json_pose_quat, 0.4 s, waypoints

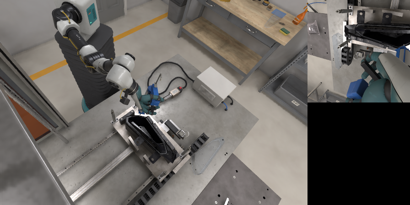R 691 -459 545, 89 42 -19, -7 -28 -96, 62, tips 18 22 125, 21 112 118, 3 86 128, -17 76 121, -32 88 109. Base. Camera 732 -839 1182, -9 50 -86, 93 35 11
{"arm": {"position": [0.691, -0.459, 0.545], "rotation": [0.496, -0.693, 0.337, -0.399], "gripper": 0.062, "thumb": [0.018, 0.022, 0.125], "index": [0.021, 0.112, 0.118], "middle": [0.003, 0.086, 0.128], "ring": [-0.017, 0.076, 0.121], "little": [-0.032, 0.088, 0.109]}, "base": [0.000, 0.000, 0.000]}

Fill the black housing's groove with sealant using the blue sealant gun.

{"arm": {"position": [0.718, -0.449, 0.539], "rotation": [0.507, -0.690, 0.316, -0.408], "gripper": 0.047, "thumb": [0.016, 0.037, 0.122], "ring": [-0.015, 0.060, 0.118], "little": [-0.029, 0.084, 0.110]}}
